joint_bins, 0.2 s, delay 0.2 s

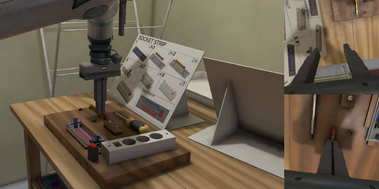R joints 110 9 -120 90 -69 65 -27, 615 6 58, 0 0 -100, -99 -14 0, 2. L joints 113 21 -97 63 108 -101 -41, 720 163 293, 0 0 -100, -99 -12 0, 56. Torso joints 606. Base. Camera 276 -952 463, 44 84 -32, 89 -45 5

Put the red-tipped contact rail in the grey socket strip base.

136 134 131 135 132 133 128 0 128 128 128 128 128 128 128 112 128 128 128 128
